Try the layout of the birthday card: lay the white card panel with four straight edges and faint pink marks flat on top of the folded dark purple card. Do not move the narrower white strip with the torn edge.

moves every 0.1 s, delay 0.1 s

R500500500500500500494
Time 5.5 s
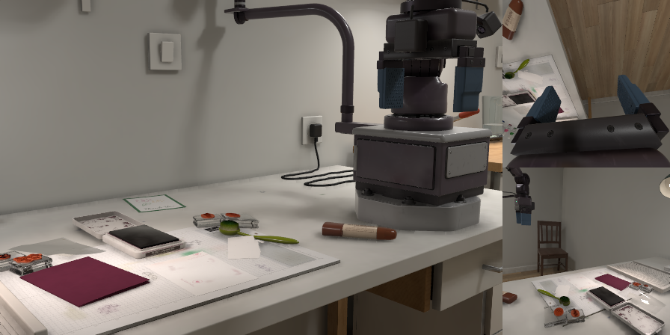C509 R555509419500600500562500421094e572423481

R494504499498504500500
R485510498496510501488
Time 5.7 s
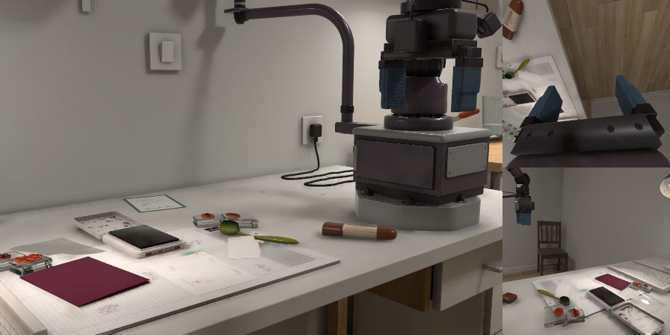C509 R554510419500600500561500421088e572423481

R473517498492518502500
R462523499489526503487
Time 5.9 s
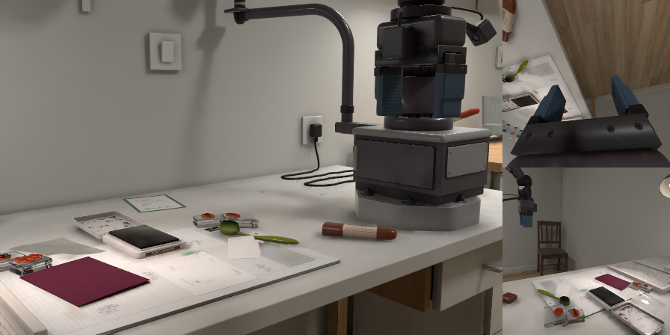C509 R550512418499600496553497415077e572424481

R455526501486531503500
R452526504485533503486
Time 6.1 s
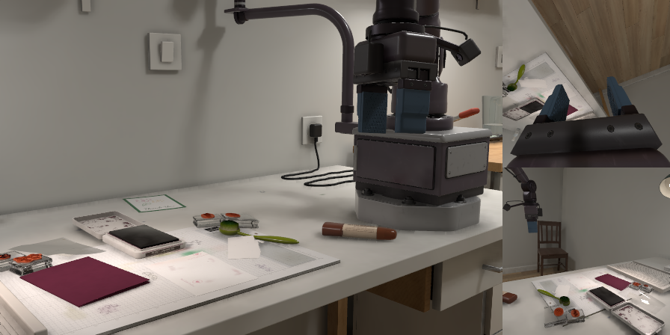C509 R541518418495599487534490406064e570425480

R450524509484534502500
R450523513483534502487
